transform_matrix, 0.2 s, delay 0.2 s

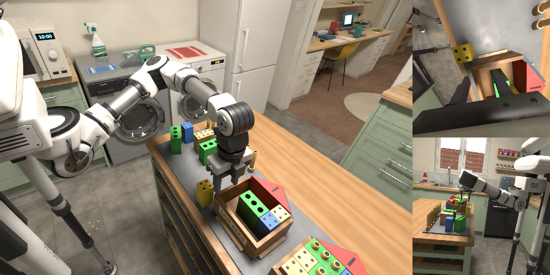R 584 -265 131, 1 -1 -100, 100 -2 1, 51. Base. Camera 316 -536 606, 45 63 -63, 83 -55 4
matrix: 0.018 1.000 0.006 0.584 1.000 -0.018 -0.005 -0.265 -0.005 0.006 -1.000 0.131; gripper: 0.051
base: 0.000 0.000 0.000

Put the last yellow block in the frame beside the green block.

matrix: 0.027 1.000 0.000 0.553 1.000 -0.027 0.002 -0.211 0.002 0.000 -1.000 0.129
